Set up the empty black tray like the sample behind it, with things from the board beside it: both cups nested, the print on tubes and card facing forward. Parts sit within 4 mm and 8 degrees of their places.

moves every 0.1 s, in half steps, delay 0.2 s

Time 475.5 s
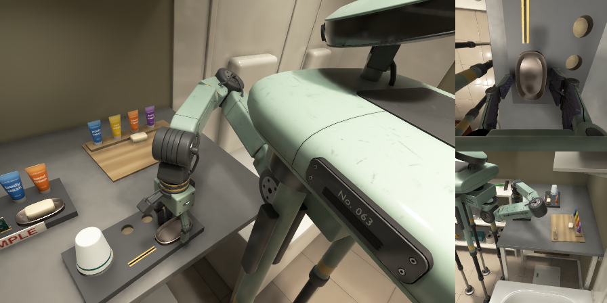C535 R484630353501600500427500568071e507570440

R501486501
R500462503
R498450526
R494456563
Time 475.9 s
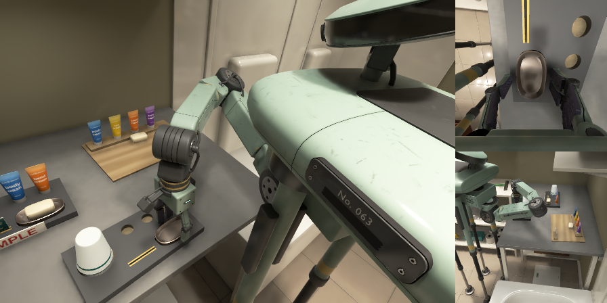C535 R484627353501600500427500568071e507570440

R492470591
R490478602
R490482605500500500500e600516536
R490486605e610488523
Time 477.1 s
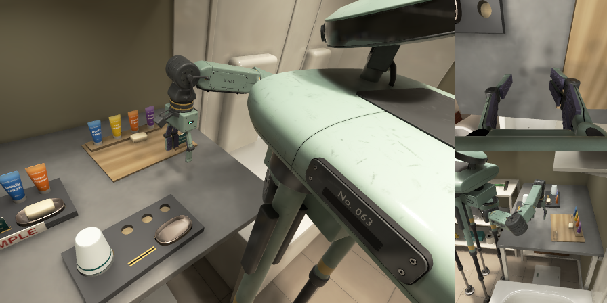C535 R478613413501600499427501568071e556572453

R490496602
R490498602e514484494
R490506597e510480493
R492514585e503500500
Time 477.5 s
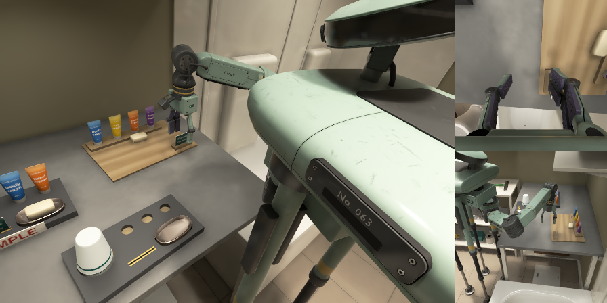C535 R476612435500600499427501568070e561573453

R494520557
R495516526
R497508503
hold
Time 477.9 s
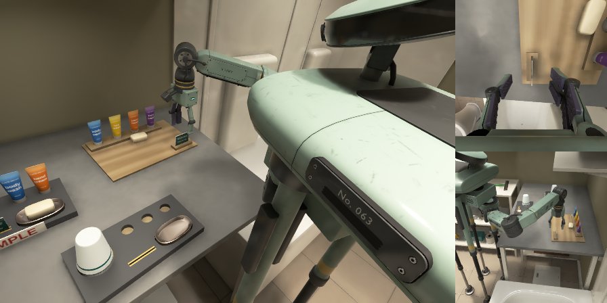C535 R474615451500600499427501568071e562572452

R499502499
hold
hold
hold
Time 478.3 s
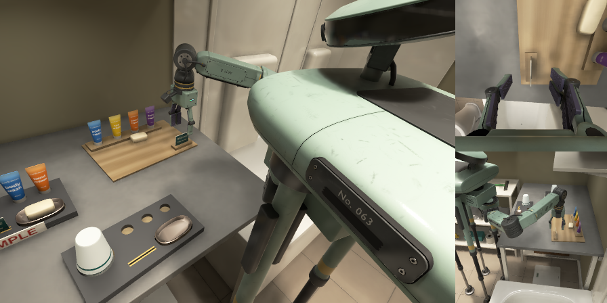C535 R474616451500600500427500568071e562572452

R500518500500500500460
R500534500500500500460
R500540500500500500460
R501536499500500500460
R500526500501500501461
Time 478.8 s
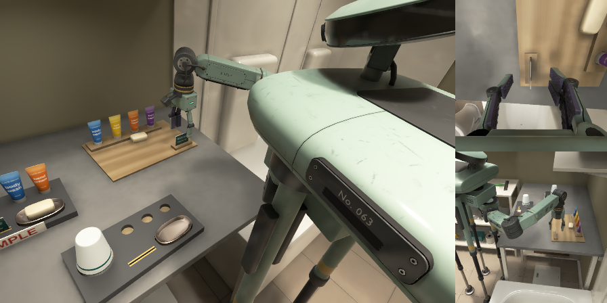C535 R474620451500600500427500568065e563574453

R500520500
R500510500
hold
hold
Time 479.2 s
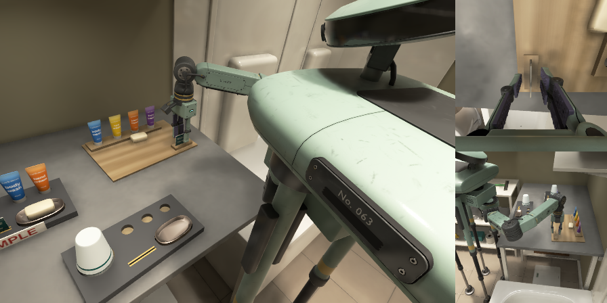C535 R474626451500600500427500568031e563577454

hold
R500500500500500500482
hold
hold
hold
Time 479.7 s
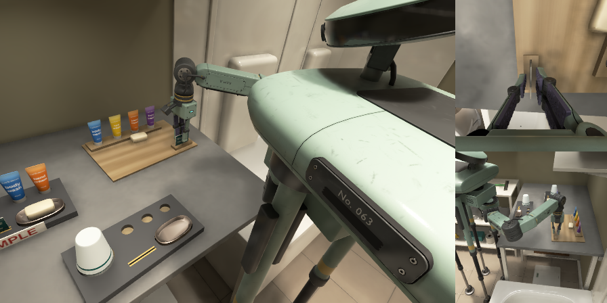C535 R474626451500600500427500568018e564577454

hold
hold
hold
hold
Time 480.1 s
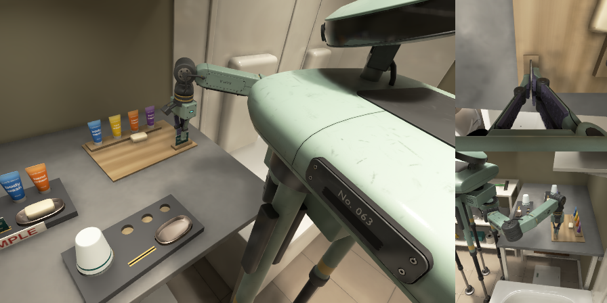C535 R474626451500600500427500568001e564577454

R500488494
R499464486
R497456462
R496464425499500499500
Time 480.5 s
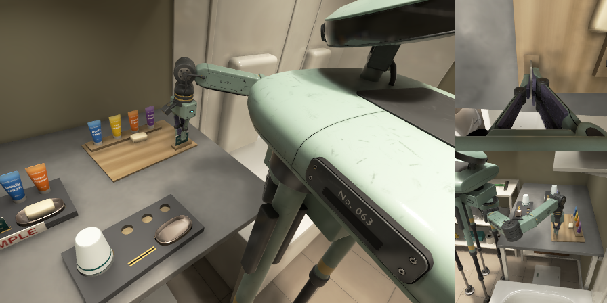C535 R474625451500600500427500568001e564577454

R495478400
R496486393
R496490393
R494492394
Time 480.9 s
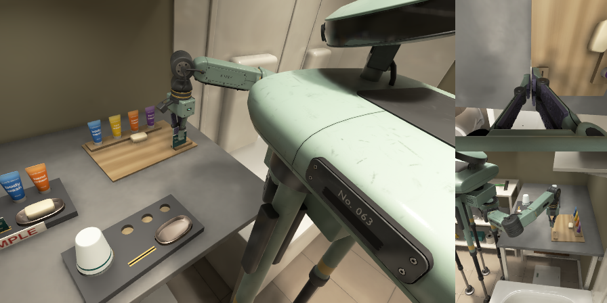C535 R473618436500600501427500568001e561571452

R493492393
R493492390
R494494388e439488495
R496496393e428504499
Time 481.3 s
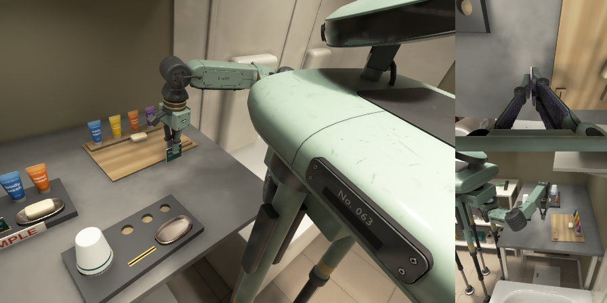C535 R472616413500600501427500568001e554565451

R494496394e420498492
R493496390e410502488
R494498391e404504480
R494500391e396510474
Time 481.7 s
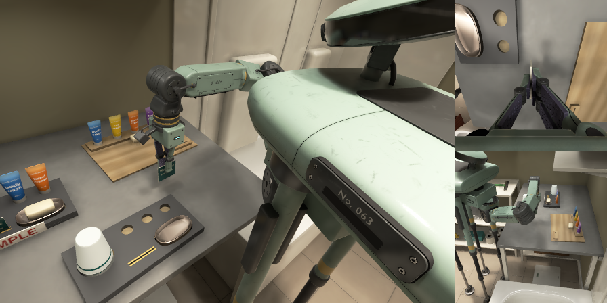C535 R472615391500600500427500568001e538562449

R493500393499502501500e399498461
R493500393e399498453
R496504393e399504444
R494508391499500499500e394512435
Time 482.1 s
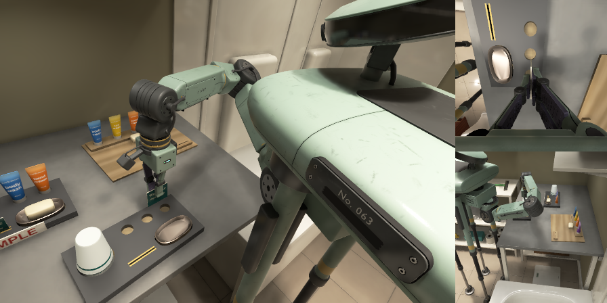C535 R471614364500600501427499569001e516562442

R495516403e406520437
R495528417e426516442
R496530445
R498524476
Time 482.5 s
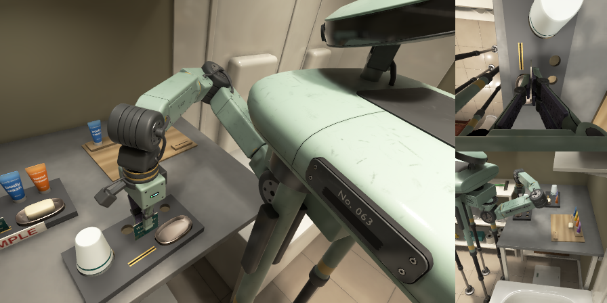C535 R470616341500600501427500569001e493564427

R500516497
R500510503
R499504501
hold
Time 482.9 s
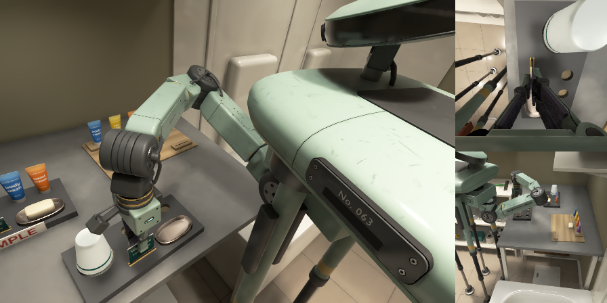C535 R470621334500600500427500569001e488566422

hold
hold
R499504501
R499506501
R500510500
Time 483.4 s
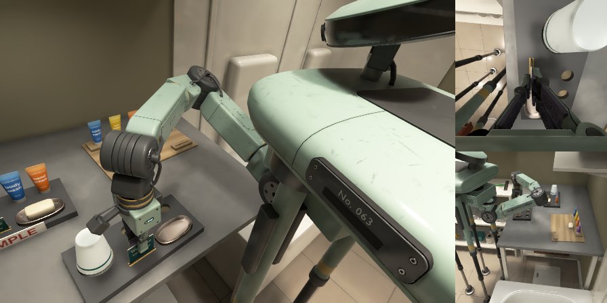C535 R470622334500600500427500569001e488566422

R500512500
R500510500
hold
hold
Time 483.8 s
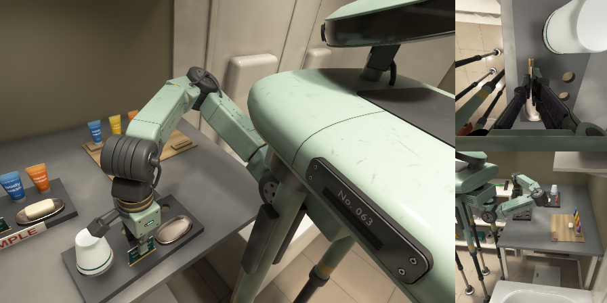C535 R470624334500600500427500569001e487567423

hold
R500506500
R500512500
R500510500
R500506500
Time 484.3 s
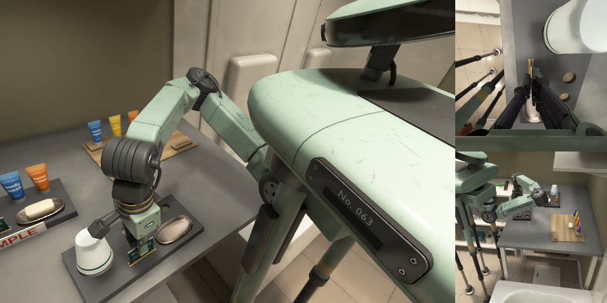C535 R470626334500600500427500569001e487567423

hold
hold
R500502500500500500513
hold
hold
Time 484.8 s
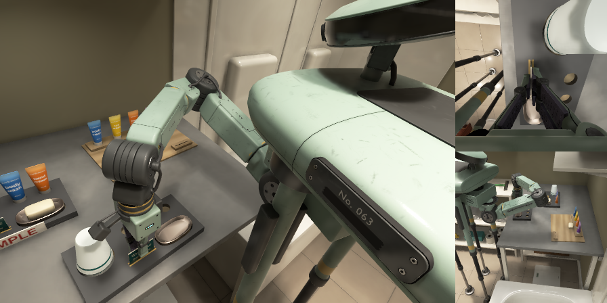C535 R470626334500600500427500569001e487568423

hold
hold
hold
hold
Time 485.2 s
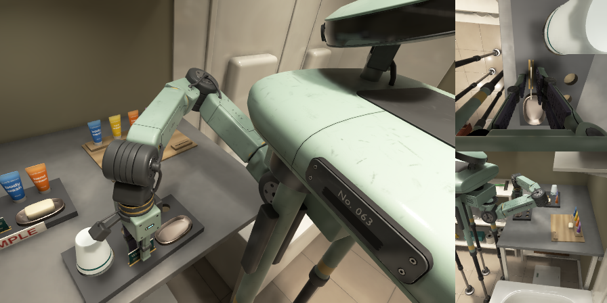C535 R470627334500600500427500569019e487568423

hold
R500472503500500500513
R499442504
R498416509
R495404514
R490404532
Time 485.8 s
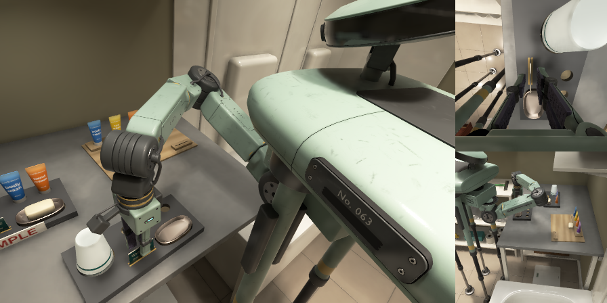C535 R469620335500600500428500569024e489565423

R484414550e529486519
R477442572e532506533
R471470590e539522547
R467488600
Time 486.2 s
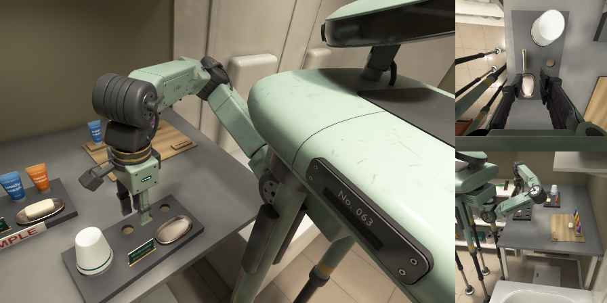C535 R467600341500600500428500569032e494559425

R467498603
R467502600e558504540
R466502602e558498535
R467502603e556494528
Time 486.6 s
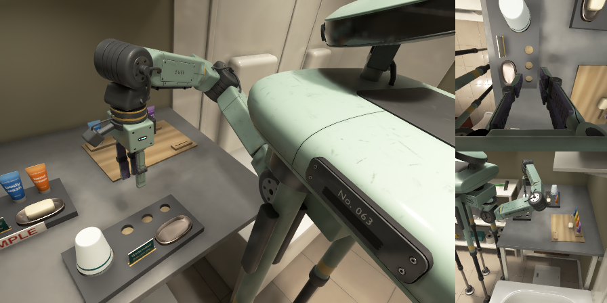C535 R460596362500600499427500569032e503565436

R467504600e552492521
R467502603e540500518
R469500602
R466502602e526500510
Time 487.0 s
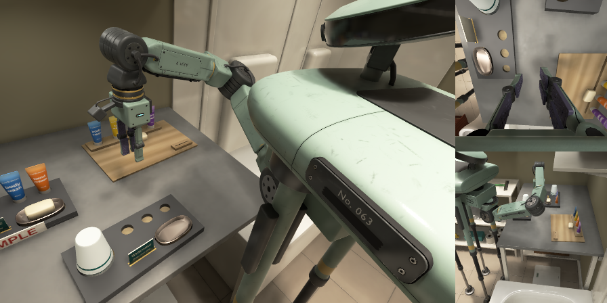C535 R452596384500600499427501569032e516564442

R464504603e526488505
R467502603e516494504
R467502600501498501500
R466504602
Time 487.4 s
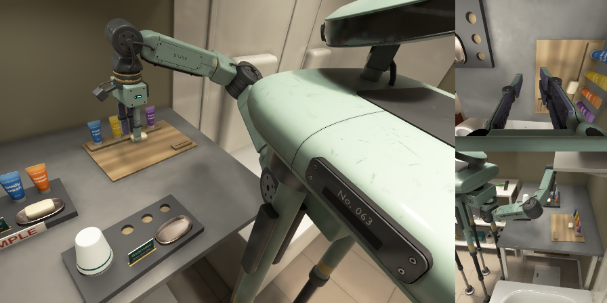C535 R445597407500600499427501569032e521564445

R466504602
R466504602
R466506599
R464508600
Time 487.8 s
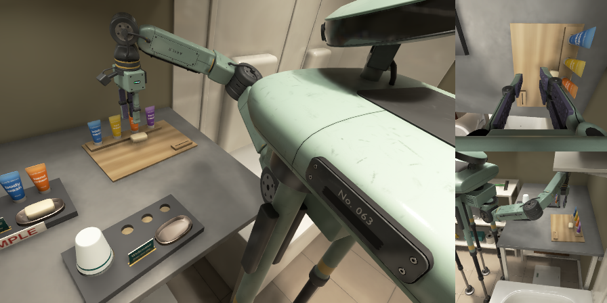C535 R437597430500600499427501568032e521566446

R466514596
R471520585
R476526570
R484522537
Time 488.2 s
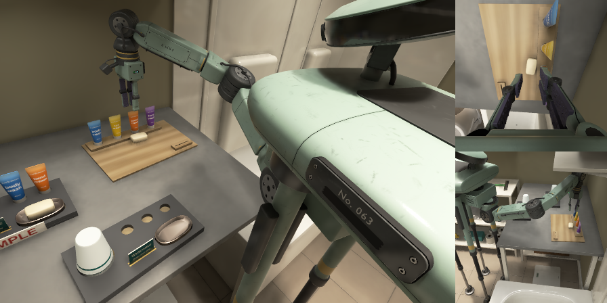C535 R430599451500600499427501568032e514568444

R492514512
hold
hold
R499502499
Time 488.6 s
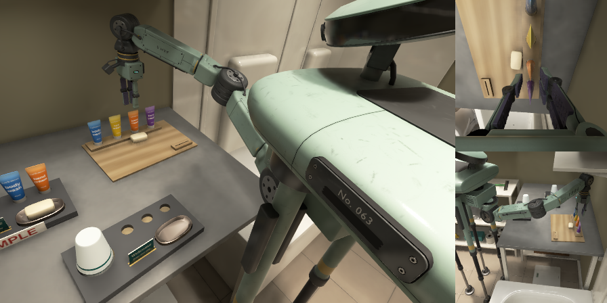C535 R427603461500600499427501568032e510570442

hold
hold
hold
R500516497
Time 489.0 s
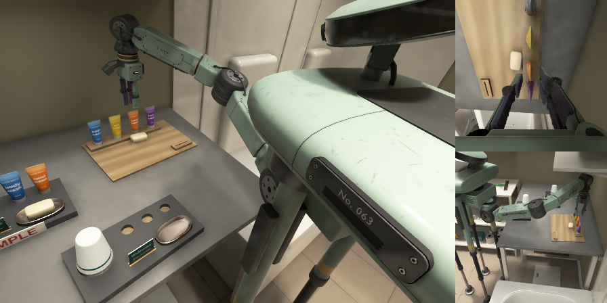C535 R426603461500600500427500568032e510570442

R501534496
R501544499
R500542500
R500538500
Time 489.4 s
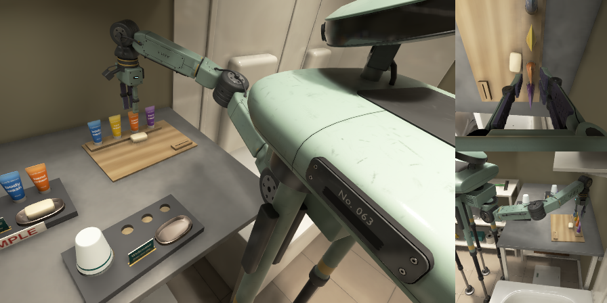C535 R427608460500600500427500568032e511572443

R500536500
R500526500
R500516500
hold
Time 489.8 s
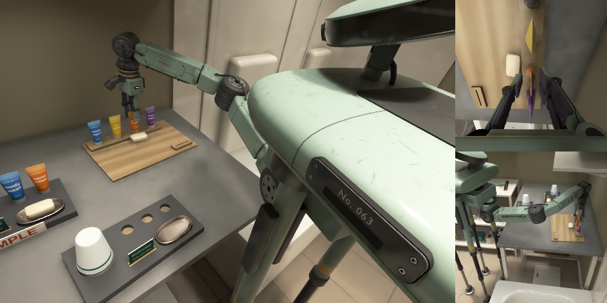C535 R427617460500600500427500568032e513576446

hold
R500500500
hold
R500500500500498500478
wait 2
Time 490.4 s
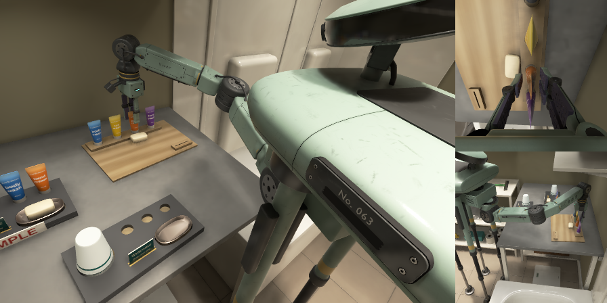C535 R426618460500600500427500568032e513577446

hold
hold
hold
R500496500
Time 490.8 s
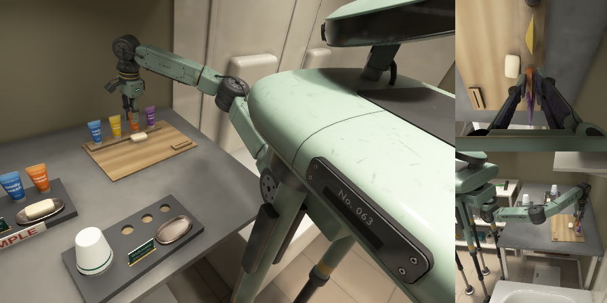C535 R426618460500600500426500568016e513577446

R501472499
R505446488
R520438461
R534444434
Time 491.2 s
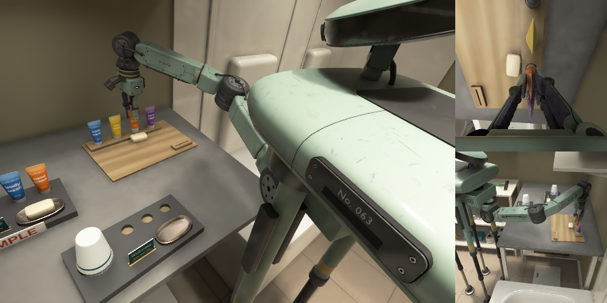C535 R427614460500600500426500568014e513576446

R545460416499502499500
R549476406
R550490402
R550496402e534500510
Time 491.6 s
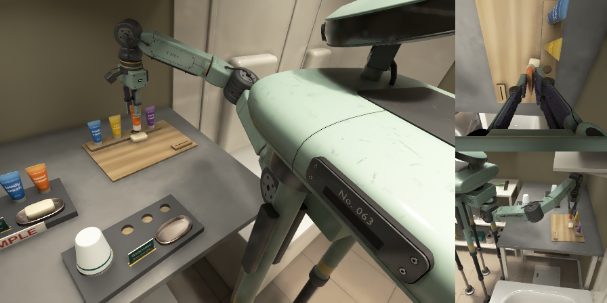C535 R435603445500600501427499568014e520570447

R551500400e530502509
R551502400
R550504402
R549508403
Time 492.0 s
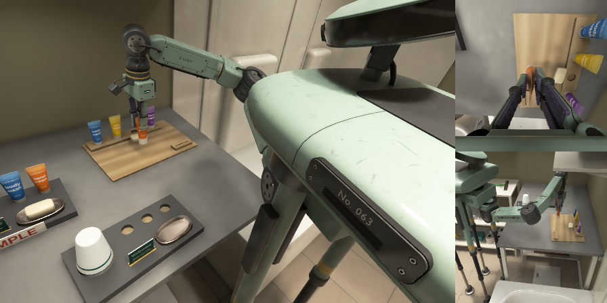C535 R446603424500600500427499568014e528569449

R549510400499502499500
R549508403
R550510402
R551512400
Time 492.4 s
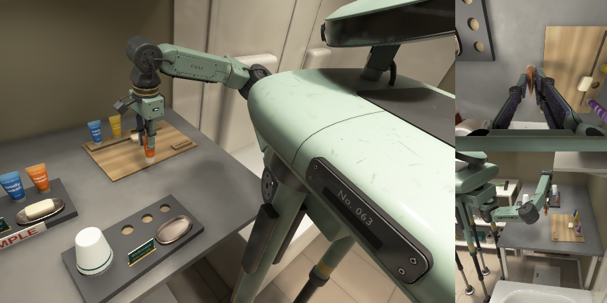C535 R457604403500600501428499569014e531566449

R547514402
R547518405
R543524415
R534528431
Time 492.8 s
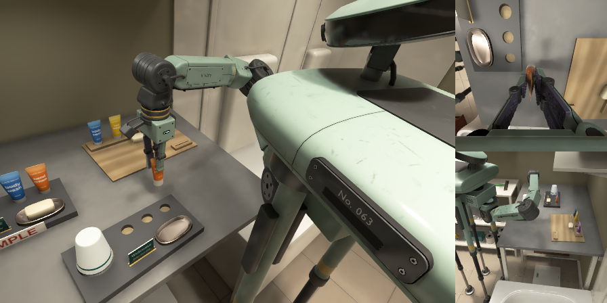C535 R468607382500600501428500569014e530562447

R520522461
R505514486
R500506497
R500502500
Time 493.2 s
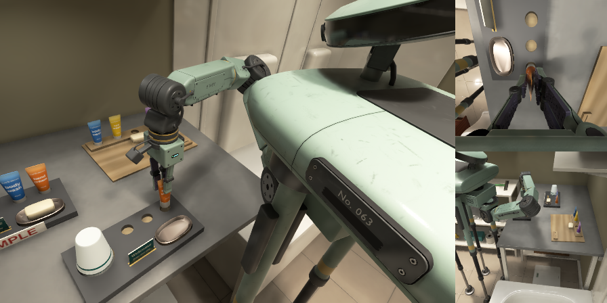C535 R475612370500600500427500569014e525559444

hold
hold
R499506501497500503500
R500512503494500503500e508522512
R503518503e505520510
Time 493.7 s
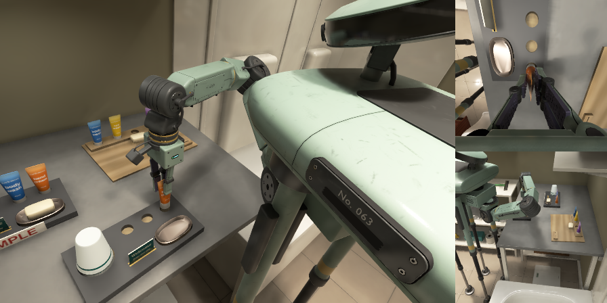C535 R475613370500600500428500569014e525560444

R501520501e500512506
R500518500
R499512499
R500506500
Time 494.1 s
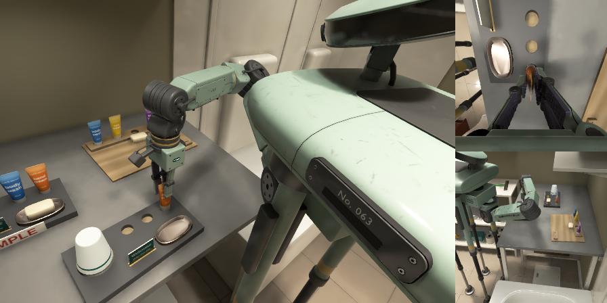C535 R475616371499600497428501569014e526563446

R500502500
hold
hold
hold
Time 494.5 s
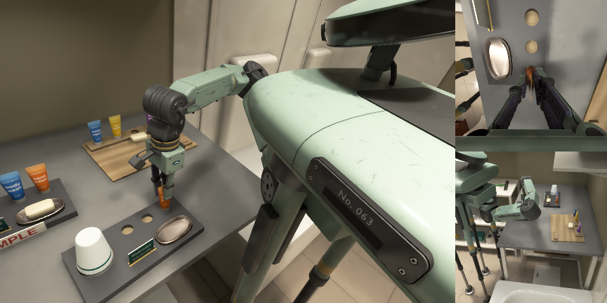C535 R475618371499600497427501569014e526564447

hold
hold
R500502500500500500518
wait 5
R500500500
hold
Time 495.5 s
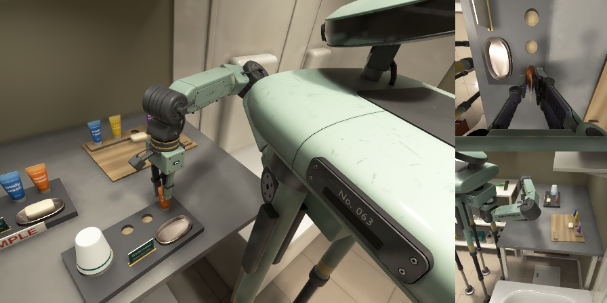C535 R475618371499600498427501569016e526564447

hold
hold
R500484500
R500458500
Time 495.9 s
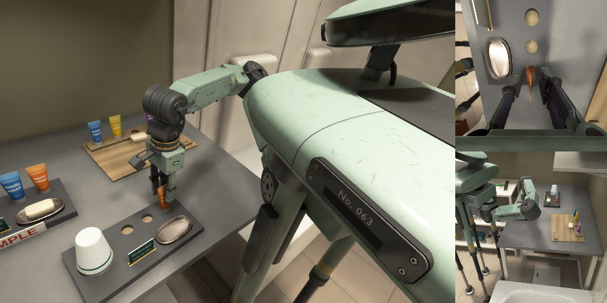C535 R475618371499600497427501569032e526564447

R496438510
R490426529
R482440554
R473466582
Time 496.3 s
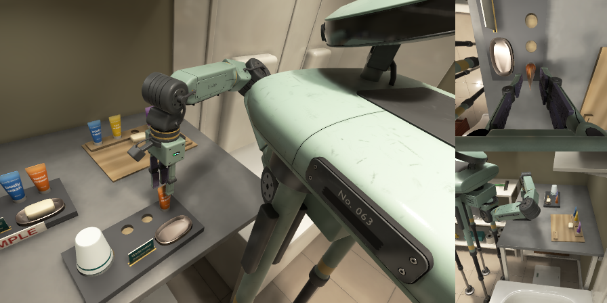C535 R474610371499600497428501569032e527561446

R468484599
R466490605
R466492602503500500500
R464494603
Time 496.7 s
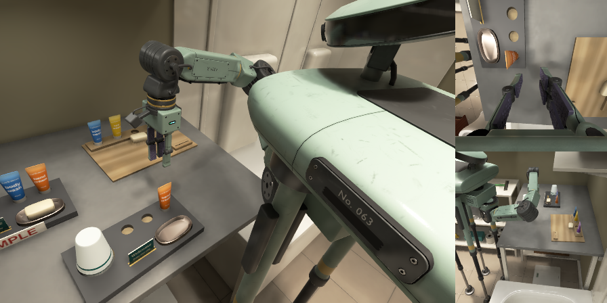C535 R469600388499600497427502569032e534564448

R464498603e521492501
R464498603503500500500e517486497
R466496602
R464498603
